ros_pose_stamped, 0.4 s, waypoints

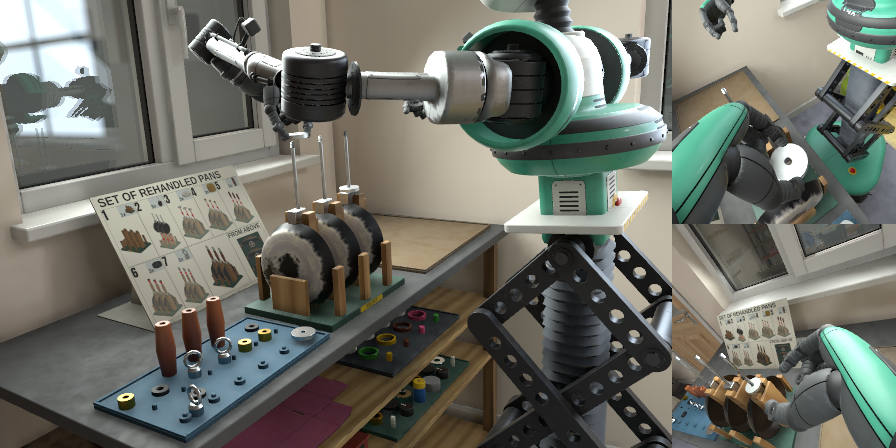R 389 -182 383, 1 88 -47, 100 -2 0, 21, tips 14 22 125, 15 72 126, 6 43 74, -10 40 66, -22 39 59. L 438 229 378, -41 9 -91, 23 97 0, 24, tips 15 -20 124, 16 -72 125, 6 -45 63, -10 -43 56, -22 -42 51. Base. Camera -275 1145 490, 55 -80 -25, -83 -56 -6
right_pose: {position: {x: 0.3892, y: -0.1823, z: 0.3832}, orientation: {x: -0.611, y: -0.603, z: -0.366, w: 0.359}}
right_gripper: {position: 0.0209}
right_thumb: {thumb_x: 0.0143, thumb_y: 0.0216, thumb_z: 0.1249}
right_index: {index_x: 0.0155, index_y: 0.0718, index_z: 0.1259}
right_middle: {middle_x: 0.0062, middle_y: 0.0432, middle_z: 0.0737}
right_ring: {ring_x: -0.0098, ring_y: 0.0403, ring_z: 0.0657}
right_little: {little_x: -0.0215, little_y: 0.0388, little_z: 0.0592}
left_pose: {position: {x: 0.4381, y: 0.2289, z: 0.3784}, orientation: {x: -0.111, y: -0.971, z: -0.024, w: 0.212}}
left_gripper: {position: 0.0238}
left_thumb: {thumb_x: 0.0155, thumb_y: -0.0199, thumb_z: 0.1243}
left_index: {index_x: 0.0156, index_y: -0.0721, index_z: 0.1253}
left_middle: {middle_x: 0.0064, middle_y: -0.0452, middle_z: 0.0628}
left_ring: {ring_x: -0.0101, ring_y: -0.0430, ring_z: 0.0559}
left_little: {little_x: -0.0220, little_y: -0.0416, little_z: 0.0506}
base: {forward: 0.0000, left: 0.0000, turn_left: 0.000}

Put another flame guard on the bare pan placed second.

right_pose: {position: {x: 0.3894, y: -0.1826, z: 0.3833}, orientation: {x: -0.611, y: -0.603, z: -0.366, w: 0.359}}
right_thumb: {thumb_x: 0.0145, thumb_y: 0.0218, thumb_z: 0.1249}
right_index: {index_x: 0.0154, index_y: 0.0716, index_z: 0.1258}
right_middle: {middle_x: 0.0061, middle_y: 0.0433, middle_z: 0.0739}
right_ring: {ring_x: -0.0099, ring_y: 0.0400, ring_z: 0.0655}
right_little: {little_x: -0.0214, little_y: 0.0396, little_z: 0.0590}
left_pose: {position: {x: 0.4705, y: 0.1098, z: 0.3819}, orientation: {x: -0.110, y: -0.971, z: -0.023, w: 0.212}}
left_gripper: {position: 0.0086}
left_thumb: {thumb_x: 0.0165, thumb_y: -0.0367, thumb_z: 0.1213}
left_index: {index_x: 0.0175, index_y: -0.0545, index_z: 0.1212}
left_middle: {middle_x: 0.0064, middle_y: -0.0445, middle_z: 0.0627}
left_ring: {ring_x: -0.0104, ring_y: -0.0424, ring_z: 0.0562}
left_little: {little_x: -0.0216, little_y: -0.0416, little_z: 0.0505}
base: {forward: 0.0001, left: -0.0002, turn_left: 0.000}
